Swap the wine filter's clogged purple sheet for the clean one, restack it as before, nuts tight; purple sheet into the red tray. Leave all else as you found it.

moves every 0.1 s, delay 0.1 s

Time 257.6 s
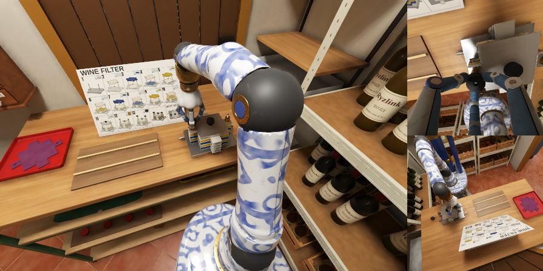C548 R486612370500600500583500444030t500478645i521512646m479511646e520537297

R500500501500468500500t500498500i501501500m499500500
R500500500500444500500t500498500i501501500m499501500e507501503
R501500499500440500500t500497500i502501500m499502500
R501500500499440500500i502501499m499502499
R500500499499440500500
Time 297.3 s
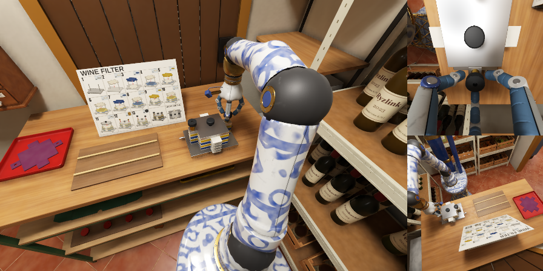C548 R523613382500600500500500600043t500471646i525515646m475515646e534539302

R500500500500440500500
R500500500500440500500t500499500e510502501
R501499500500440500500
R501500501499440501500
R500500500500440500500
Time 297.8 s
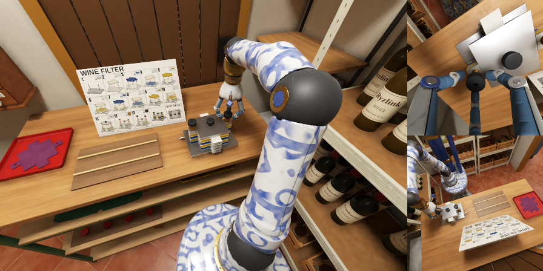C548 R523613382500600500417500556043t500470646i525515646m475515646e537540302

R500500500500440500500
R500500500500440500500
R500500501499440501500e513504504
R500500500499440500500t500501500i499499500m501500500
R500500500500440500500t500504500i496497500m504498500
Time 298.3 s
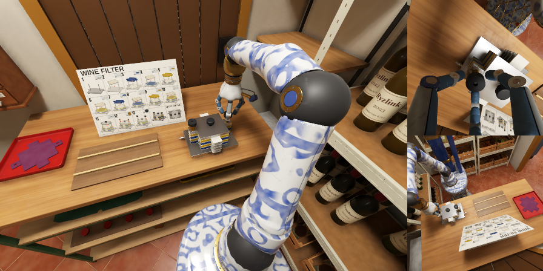C548 R523613382500600500417500445043t500470646i525515646m475515646e543541304

R499500500500440501500
R500500500500440501500t500504500i496498500
R500499500500442500500t500502500i499500500m500499500e516507504
R499499500500459500500t500506498i492495497m508495497
R500500501500482500500t500516493i479487489m521488489
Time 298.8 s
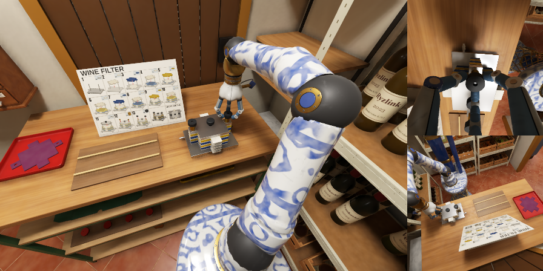C548 R523613382500600500500500400033t500476646i521512646m479512646e550544306

Rt500525487i469482479m531482479
Rt500522489i471483480m529484481
Rt500520490i473484482m527486483
R501499500500516500500t500518491i474484484m526487485
R501499500500539500500i475485485m525488486
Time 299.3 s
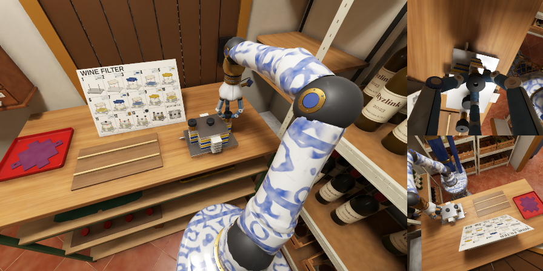C548 R523613382500600500496500400028t500479645i519511645m481510645e550544306

R501499500500555500500t500517492
R501499500500560500500i476486485m524488486
R501500499500560499500t500516493i476486486m524488487
R500499499500560499500i477486486m523489487
R500499499501560499500
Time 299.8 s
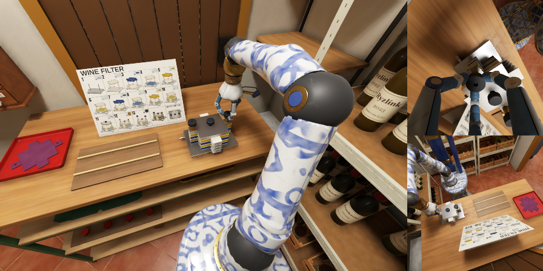C548 R523613382500600500412500452028t500478645i519511646m481510645e543541304

R500500499501560500500t500515493i477487487m522490488
R500500499500560500500
R500499500500560500500i479488488m521490489
R500499500500561499500t500514493
R500500500500560499500t500514494m520491490e495499499
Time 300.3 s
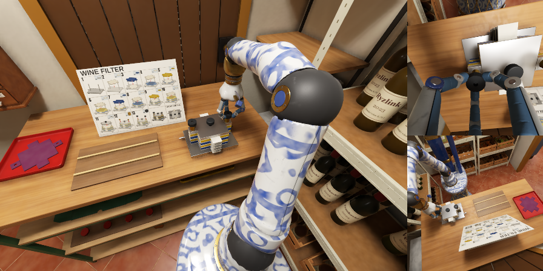C548 R523613382500600500416500555028t500478645i520511646m481510645e537540302

R500500500500560500500i479489489
R500500500500560500500
R499500500500560500500
R499500500500560499500
R499500500500560499500
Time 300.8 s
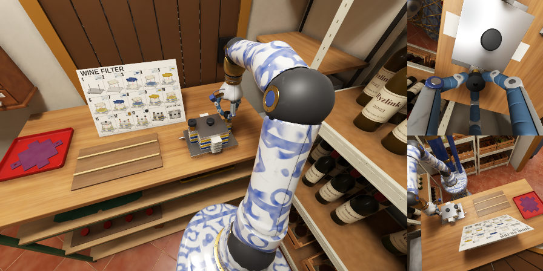C548 R523613382500600500508500600028t500478645i520511646m481510645e533539302

R499500500500560499500
R499500501501560500500t500513494i480490489m519492490
R500500501501561500500
R500500501500560499500i481490490
R500500501500560499500i480490489e497501501
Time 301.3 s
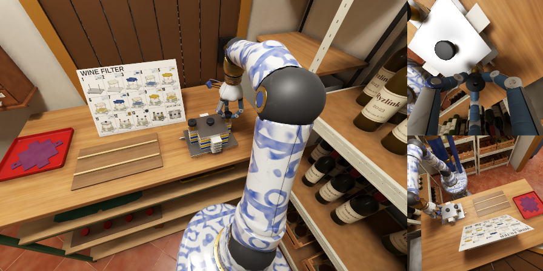C548 R523613382500600500592500540028t500478645i519511646m481510645e530539302

R500499501500561499500m520492490
R500499501500561500500
R500500501500560499500
R500500501501560499500i481489490
R501500501500560499500t500506498i490495496m510496496
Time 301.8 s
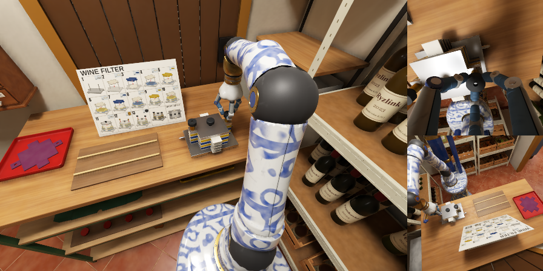C548 R523613382500600500579500438028t500478645i519512646m481511645e528539302

R501499501500560500500t500499500i499500500m500499500
R501500501500530500500t500499500i500501500m499500500
R500500500500484500500t500498500i501501500m499500500
R500500500500451500500t500498500i502501500m499500500
R500500500500441500500t500497500i503501500m498502500
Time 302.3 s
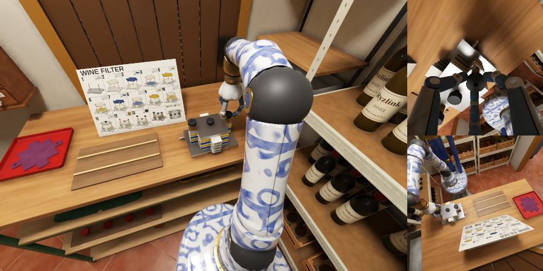C548 R523613382500600500567500425034t500476645i521514646m477511646e527539302

R500500499500440500500t500498500i502500499m499502499e508500500
R500500499500440501500
R501500500500440501500t500498500i502501500m498502500
R500500500500440500500t500497501i502501501
R500500500500440500500i502501501
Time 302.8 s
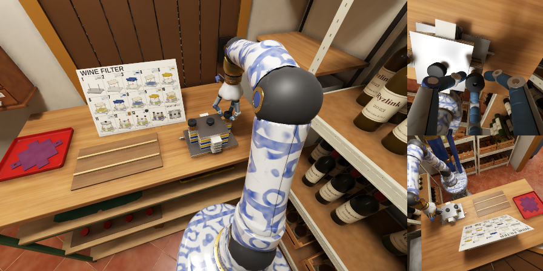C548 R523613382500600500597500523040t500472646i524514646m475514646e530539302

R500499499499440500500m499501501
R500499499499440501500
R500500500500440501500t500499500
R501500500500440501500
R501500500500440500500e509501501
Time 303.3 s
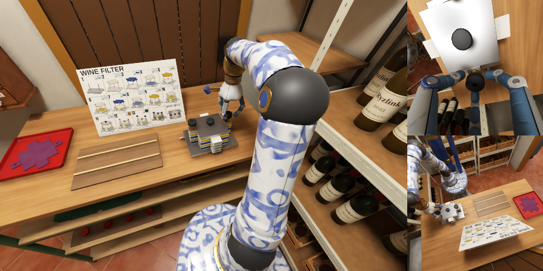C548 R523613382500600500525500597043t500470646i525515646m474515647e533539302

R500500500500440500500
R501500500500440500500
R500500500499440500500
R500500500499440500500
R500500500500440501500
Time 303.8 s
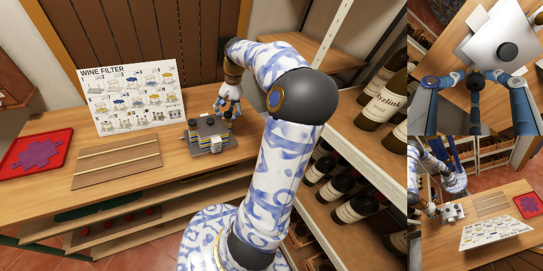C548 R523613382500600500427500568043t500470646i525515646m474515647e536540302

R501499500500440501500
R501500500500440500500e512503503
R500500501500440500500
R500500500500440500500
R499500500500440500500m501500500
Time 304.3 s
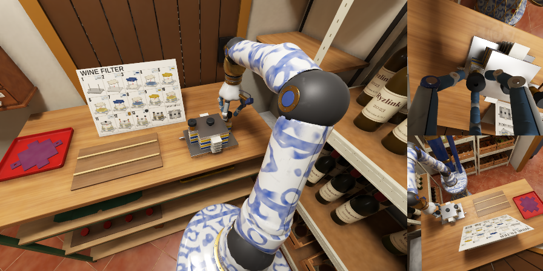C548 R523613382500600500405500467043t500470646i525515646m474515647e542541303

R500500500499440500500t500505500i496498500m505497500
R500500501499439501500
R500500501500440501500i496498500
R500500500500441500500t500505500i496497500m504498500e516506503
R500500499500455500500t500504499i495497498m506497498
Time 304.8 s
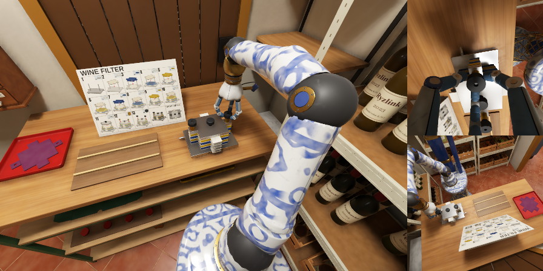C548 R523613382500600500484500401034t500476646i521513647m478512647e548543305

R500500500500478500500t500514494i482489491m520489490
Rt500518491i476485485m526486484
Rt500514493i481487489m522488488
Rt500517491i477485485m525486484
R500499501500513500500t500519490i475484483m527484482
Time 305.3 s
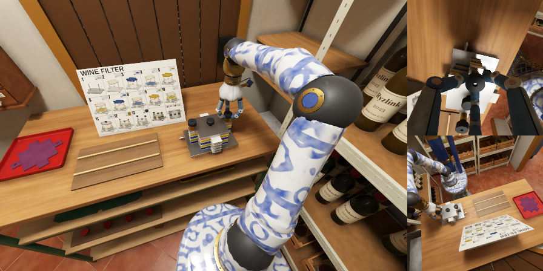C548 R523613382500600500503500400028t500479645i519512646m480511646e550544306

R500499501500535500500t500520489i474483482m528483481
R501499500501551500500t500521489i472483481m529482480
R501498500501557500500t500522488i471482480m529481479
R501498500500559500500i471482479m530481478
R501498500500559499500
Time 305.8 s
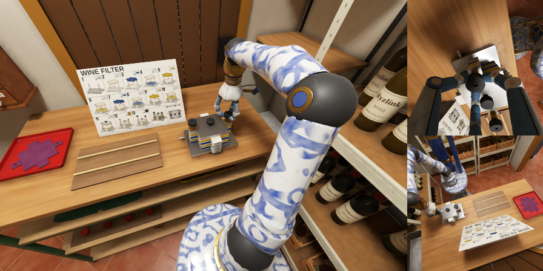C548 R523613382500600500429500430028t500479645i519512645m481512646e544542304

R501498500500559499500m529481479
R500498500500559499500m529480479
R501498500500559500500t500520490i473484482m526481482
R500498500501558500500t500518491i475486484m523483484
R500498499501553499500t500516492i476487486m521483486
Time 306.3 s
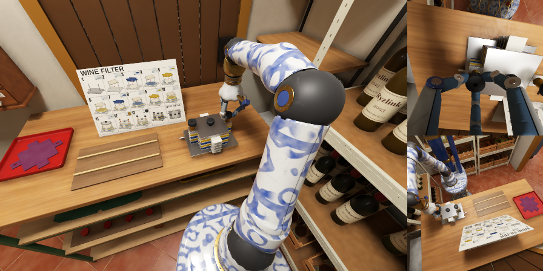C548 R523613382500600500404500527028t500479645i520511645m482512646e538540303

R500499499500544499500i478488487m520484487e497499499
R501499500500538500500t500516493i478488488
R501498499500535500500t500516492i478488487
R500498499500534500500t500519490i474486484m523482484
R500499499500534500500t500522488i471485481m526480481
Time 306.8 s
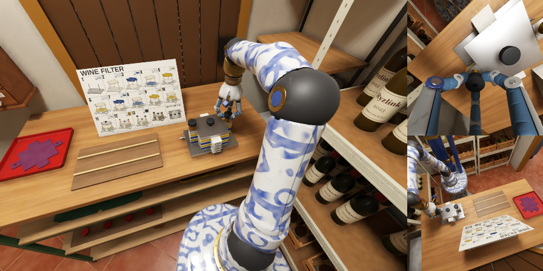C548 R523613382500600500443500582028t500478645i520510645m482512646e536539302

R500499499500535500500t500524486i468484478m529478478
R500498499500535499500
R500498499500535499500
R500498499500535500500t500525486m529478477
R500498499500535500500i467483477m529477477
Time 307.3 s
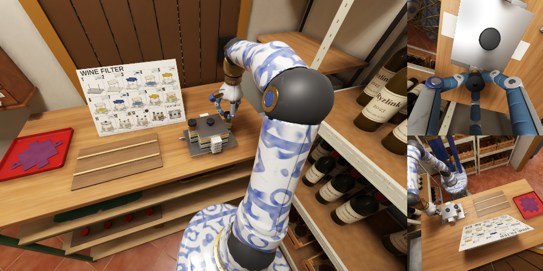C548 R523614382500600500502500600028t500479645i520511645m482512646e534539302

R500498500500534499500
R499498500500530499500
R499498500500522500500
R499498500500515500500
R499498500500512500500i467485477m527476477
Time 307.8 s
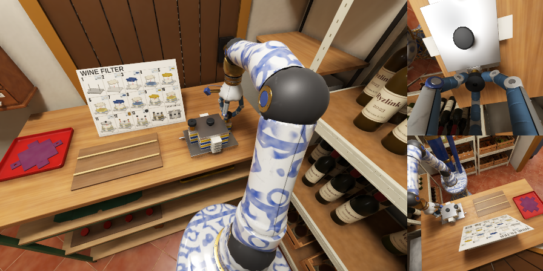C548 R523614382500600500544500590028t500478645i520510645m482512646e532539302

R499498500501512500500
R499498500501512500500
R499498500500512500500
R499498500500511500500m528475477
R499498500500512500500
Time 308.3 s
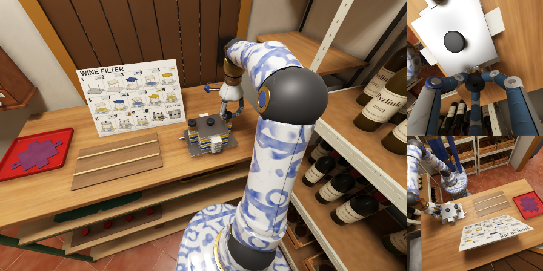C548 R523614382500600500562500578027t500478645i520510645m482512646e531539302

R499498500500512500500m527474477
R500500500500498500500i466486477
Ri465488477m525472477
hold
hold
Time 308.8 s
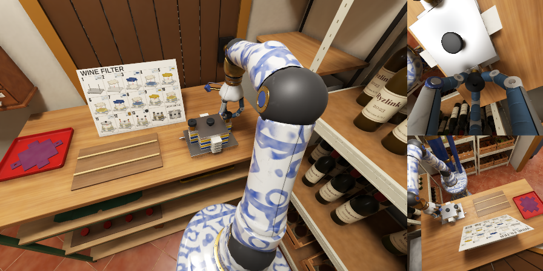C548 R523614382500600500564500577027t500478645i520510645m482512646e531539302

hold
R499499500500495500500t501520490i474488485m523480483
R499499500500490500500t500507497i490496496m508492496
R500500500500492500500t500499500i501500500m500501500
R500500499t500499500m500501500
Rt500498500i502500500m500501500
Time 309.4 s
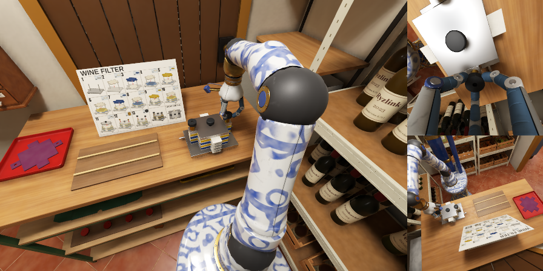C548 R523614382500600500555500583031t500477645i521511646m480512646e532539302

R500500500t500498500i502500500m499501500
Rt500494500i505502500m494503500
Rt500494501i506503501m492504500
R500493500m494503500
R500483500i501502501m498500500
R500471498t500494500i505504500m495502500
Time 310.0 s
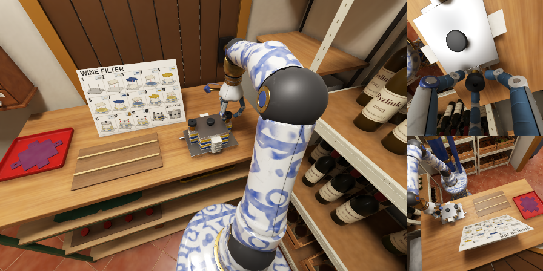C548 R523612382500600500556500583046t500470646i527514647m473516646e531539301

R500461496t500488500i509506500m491505500
R500458488t500484500i514508500m486508500
R500460479t500482500i516509500m484509500
R501468473t500482500i516510500m483509500
R501479474t500486500i513508500m487507500
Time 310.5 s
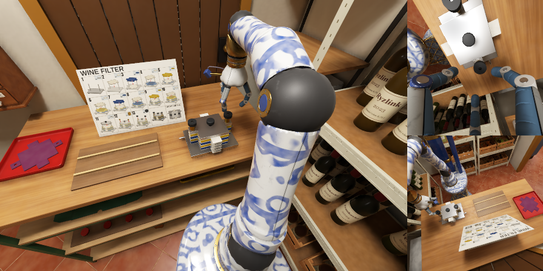C548 R523592376500600501556500583081t500451646i542524647m458524647e530535293

R500490482t500492500
R500496492
hold
hold
hold
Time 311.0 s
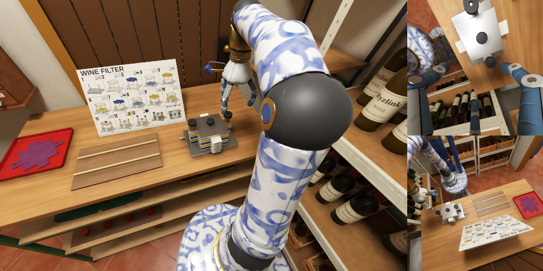C548 R524588369500600500556500583104t500440646i552530647m448530647e529534288

hold
hold
hold
hold
hold
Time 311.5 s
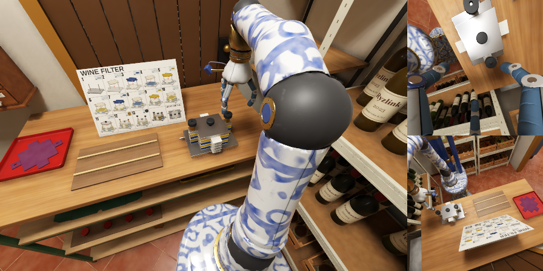C548 R524588369500600500556500583104t500440646i552530647m448530647e529534289

hold
hold
hold
hold
hold
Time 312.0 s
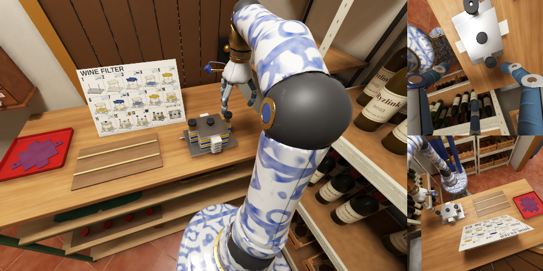C548 R524588369500600500556500583104t500440646i552530647m448530647e529534289

done
